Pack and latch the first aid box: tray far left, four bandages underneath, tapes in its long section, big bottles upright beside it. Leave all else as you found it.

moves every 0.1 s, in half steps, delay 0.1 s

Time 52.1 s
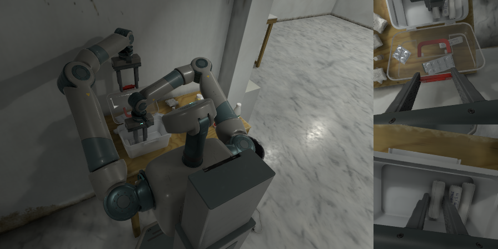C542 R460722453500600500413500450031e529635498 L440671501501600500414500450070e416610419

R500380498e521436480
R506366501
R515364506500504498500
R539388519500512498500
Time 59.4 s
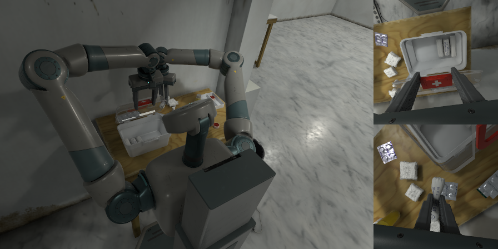C542 R488693507508600497404509526014e564625502 L466660457491598517413500450070e414583383

R575486433500466502500 L439476603491500494500e498542571
R560494419500470502500 L437494604491500494500e500548578
R545496412500470502500 L437508602491498494500e503554583
R527498404500468502500 L438526600491498494500e505562585
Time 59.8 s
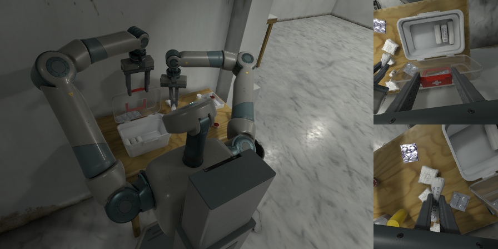C542 R500691497507600500400507506014e580625501 L455656475494599510413500450070e414590394

R506498397497464503500e497486493 L440542597491498494500e508568588
R473498395497462503500e462482495 L443556594491500494500e511572587
R444498399497460503500e429480498 L447564586491500496500
R413498406497460503500e396482498 L457564572493500496500
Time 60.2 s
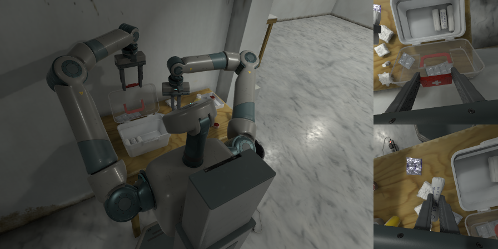C542 R501691480504600501401504485014e581622500 L446663492499600503413500450070e415600408

R394498416497462503500e380486497 L465556555495500497500
R385498422497464503500e370492492 L480536532
R385498428497466505500e372496487 L491518514
R398498435499468506500
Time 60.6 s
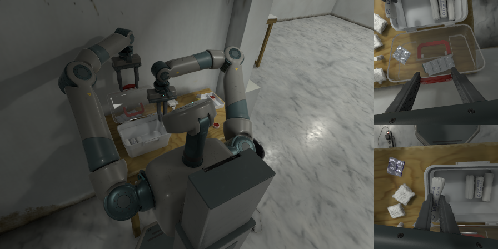C542 R481691465502600500408502461014e557619498 L440672501500600499413500450070e417611419

R418498448499474504500 L500498498
R448500467499484504500
R473498483
R493498494
